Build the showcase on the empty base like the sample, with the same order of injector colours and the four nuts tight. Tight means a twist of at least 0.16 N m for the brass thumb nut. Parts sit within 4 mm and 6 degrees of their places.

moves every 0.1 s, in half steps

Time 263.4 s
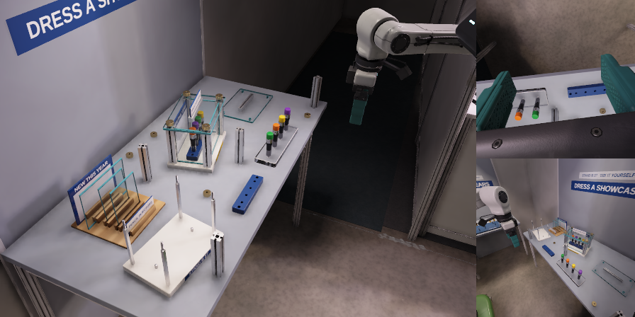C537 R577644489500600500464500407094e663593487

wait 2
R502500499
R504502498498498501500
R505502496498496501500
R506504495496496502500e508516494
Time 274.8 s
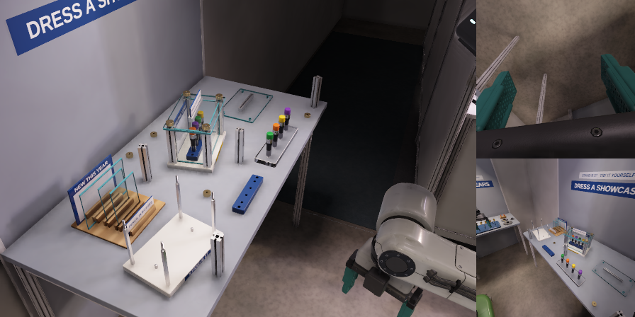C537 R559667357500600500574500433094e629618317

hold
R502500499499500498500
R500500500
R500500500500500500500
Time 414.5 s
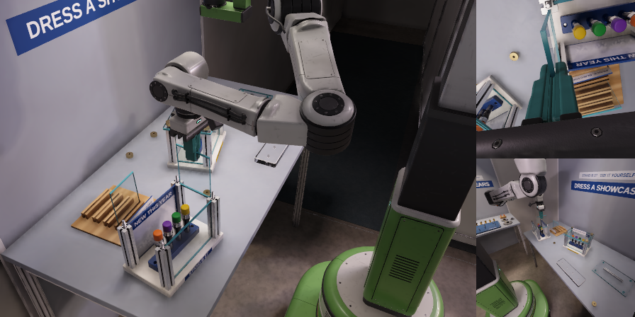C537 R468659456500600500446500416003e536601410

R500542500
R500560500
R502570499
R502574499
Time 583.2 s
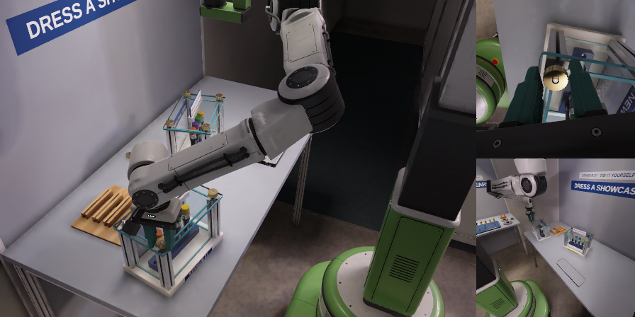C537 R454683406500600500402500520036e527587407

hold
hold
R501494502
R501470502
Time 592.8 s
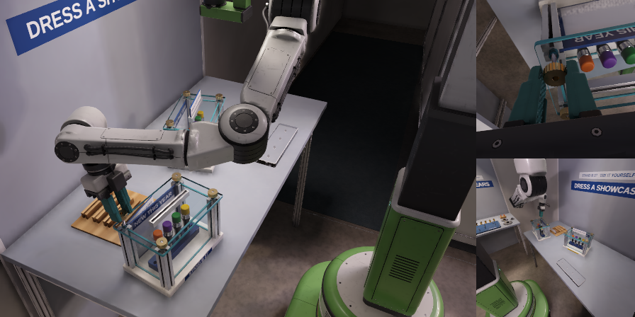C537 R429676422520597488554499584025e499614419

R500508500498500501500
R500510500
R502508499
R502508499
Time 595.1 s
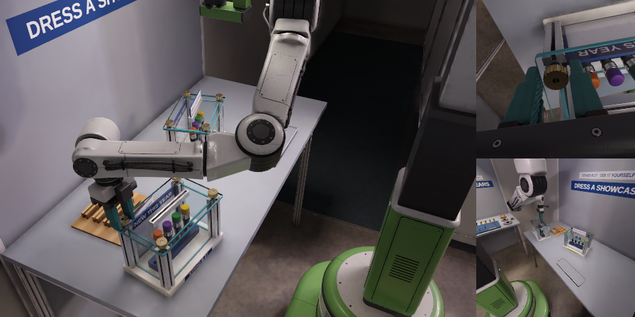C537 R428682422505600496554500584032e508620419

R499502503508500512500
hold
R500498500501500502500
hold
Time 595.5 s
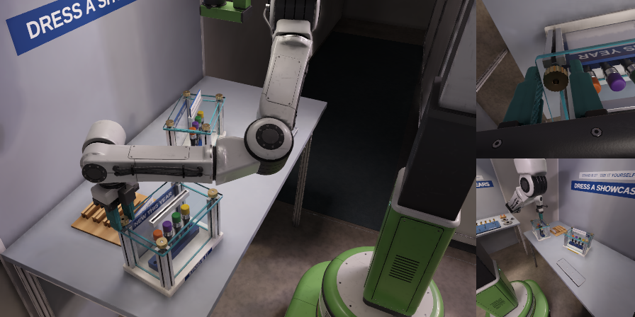C537 R428682422500600500554500584032e511622420

hold
hold
R501500502500500500468
hold
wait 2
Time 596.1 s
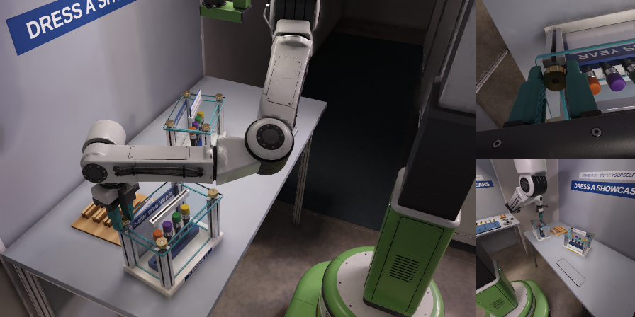C537 R428682422500600500554500584025e511622420

hold
hold
R500500500500508500500
R500500500500550500500
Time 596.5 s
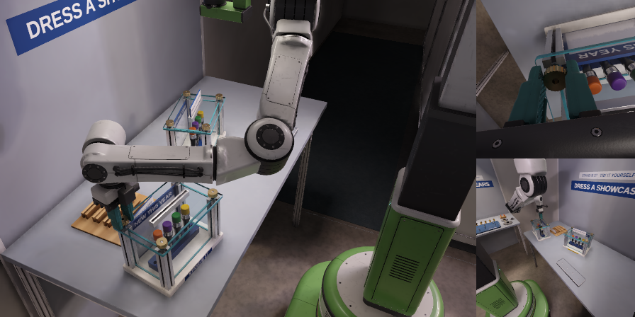C537 R428682422500600500559500581025e511622420

R500500500500596500500e498474487
R500500500500618500500
R500500500500620500500
R499500498500622500500e496470487
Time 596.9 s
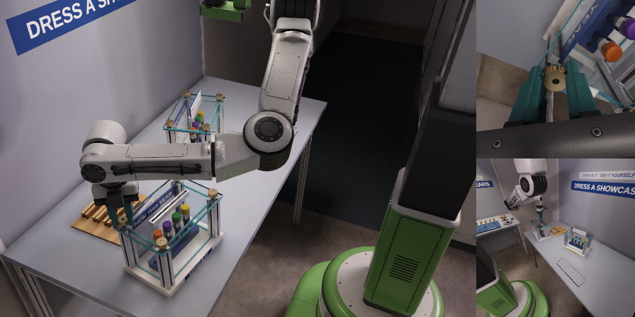C537 R428682422500600500600500509025e511617417

R499500498500622500500
R499500498500622500500
R497500499500622500500e494474492
R497500499498622501500
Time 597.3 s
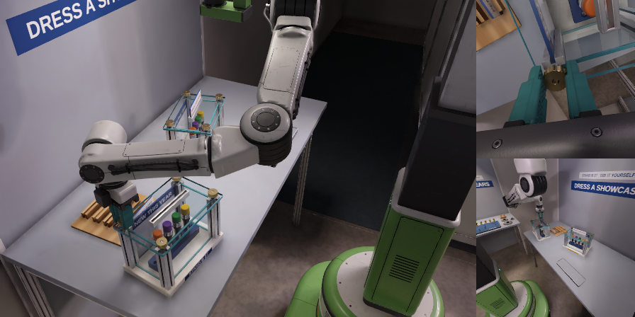C537 R428682422500600500569500428025e510612415

R497500499498622501500
R497500499500622500500e494476492
R497500499500622500500
R496500500499622503500
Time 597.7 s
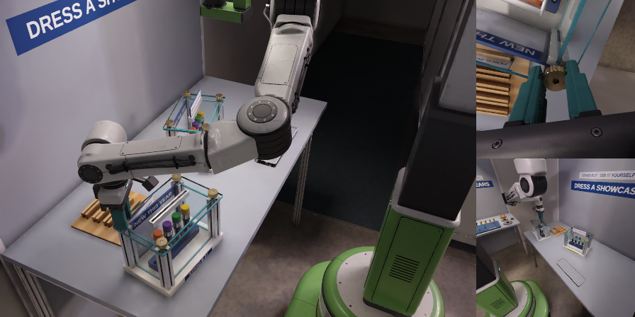C537 R429682422501600500487500401025e509607413

R496500502499622503500e496480495
R496500502501622502500
R496500502500622500500
R496500502500622500500e492484497
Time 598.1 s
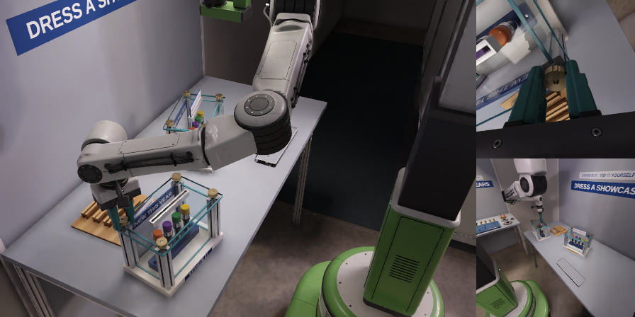C537 R428682422500600500414500448025e508603413

R496500502501622502500
R497500504501622502500e498484496
R499500503500622500500
R499500503500624500500
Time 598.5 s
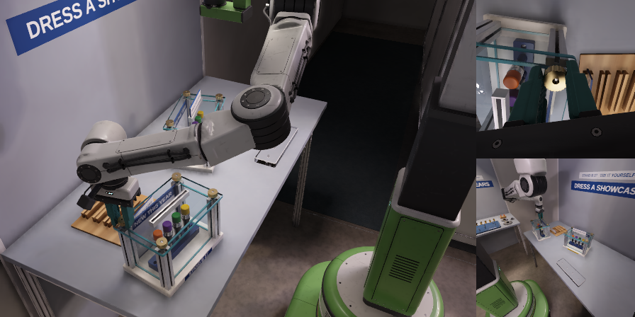C537 R428682422500600500406500535025e507600412

R499500503500624500500e495486498
R499500503500622500500
R499500503500620500500
R499500503500610500500e495484498
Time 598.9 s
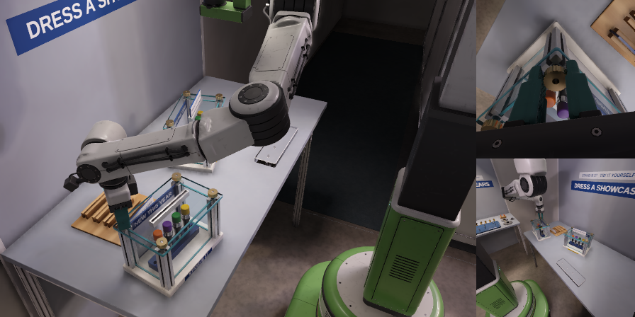C537 R428682422500600500467500595025e506598412

R501500502500580500500e489466496
R501498502500538500500
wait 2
R500498500500498500510
R500498500500498500507
hold
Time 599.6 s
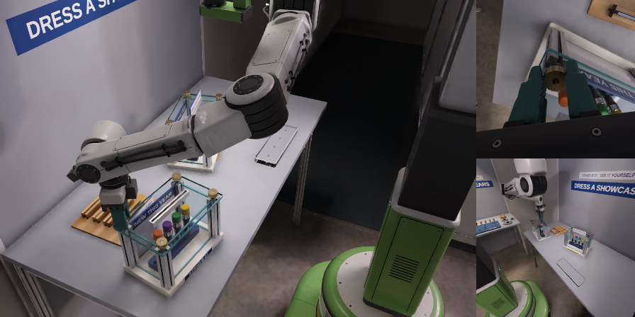C537 R428682422500600500492500600025e504594411

hold
hold
hold
hold
hold
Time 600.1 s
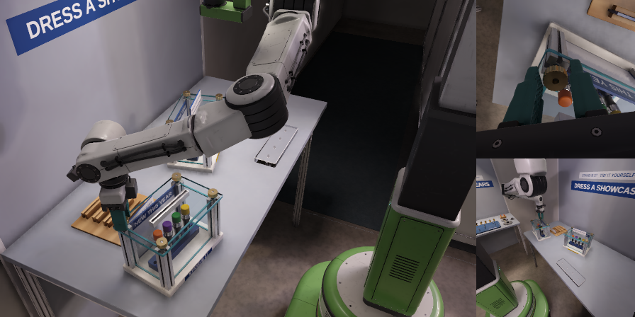C537 R428682422500600500492500600032e504594411

R500500500500496500500
R500500500500456500500
R501500502500408500500e504504500
R502500499500384500500
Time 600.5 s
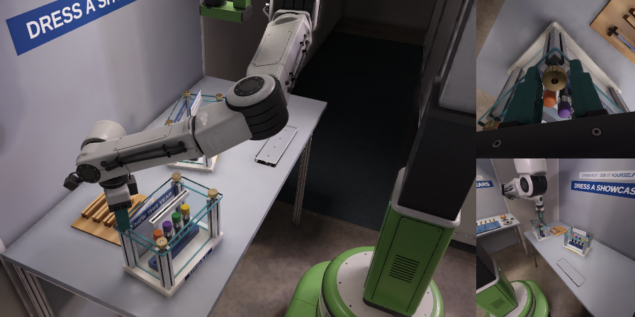C537 R428682422500600500451500587032e505594411

R500500500500380500500e504504500
R500500500501378502500
R500500500501378502500e500504500
R500500500500378500500
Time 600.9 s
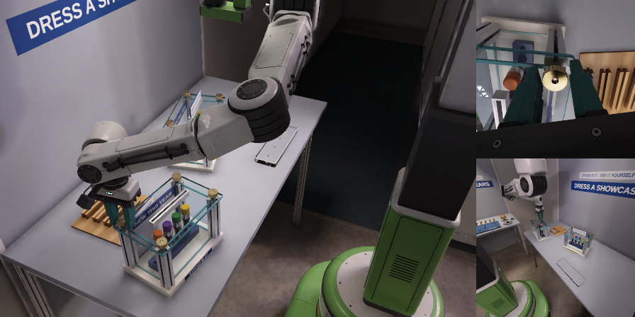C537 R428682422499600500401499516032e506596411

R500498500500378500500
R501498502500378500500e503508501
R502500499500378500500
R500500500500378500500e503506501
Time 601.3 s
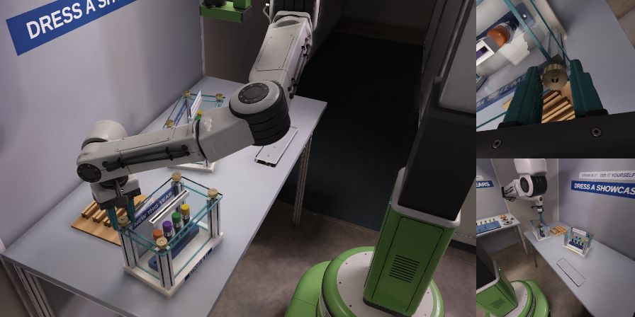C537 R428682422500600499426499433032e506598412

R500500500501378502500
R500498500501378502500e503508501
R502500499500378500500
R500500500500378500500
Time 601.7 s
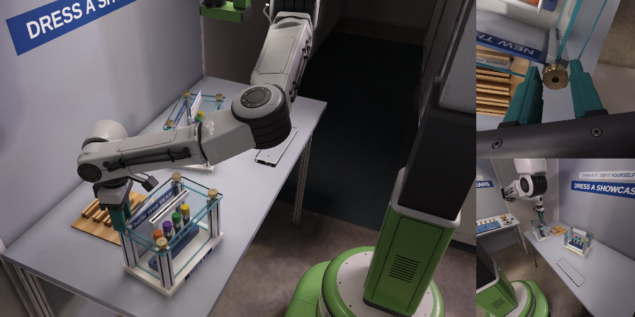C537 R428682422500600499506499400032e507600412

R500500500500378500500e504512503
R501500502502378499500
R500498500500378500500e504512503
R500500500500378500500
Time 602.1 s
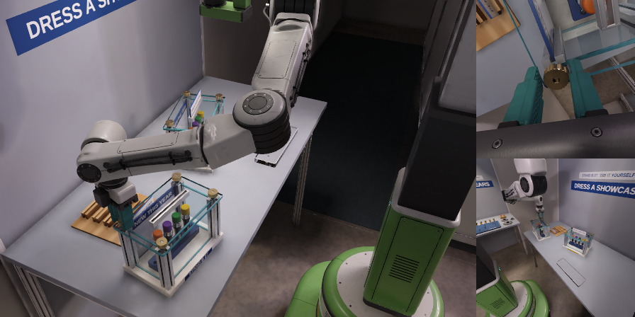C537 R428682422500600499582499443032e507603413

R500500500501378502500e504514503
R500500500501378502500
R502498499500378500500
R501498502500378500500e503518505
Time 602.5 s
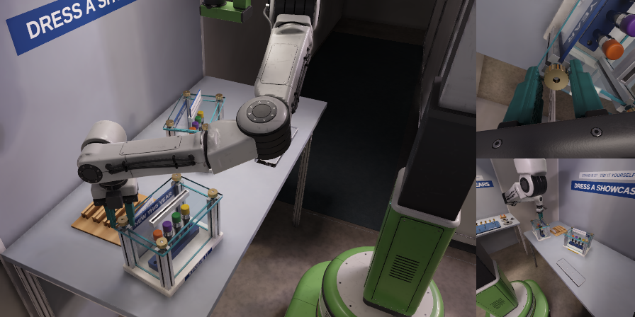C537 R428682422500600500596500528032e509607413

R501500502500378500500
R500500500500378500500e507518505
R500500500500384500500
R500498500500424500500
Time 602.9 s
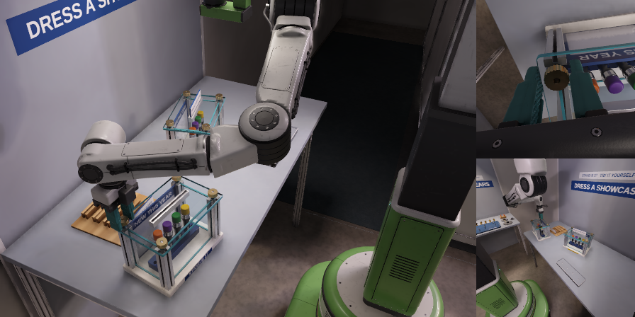C537 R428682422500600500543500590032e509611415

R501500502500470500500
hold
hold
R500500500500500500468
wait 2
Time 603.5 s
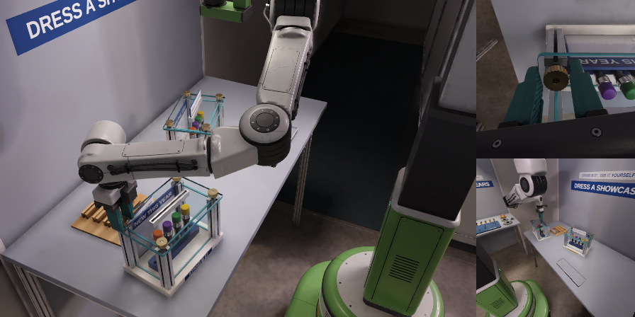C537 R428682422501600500537500593032e509612415

hold
hold
hold
R500500500500506500500
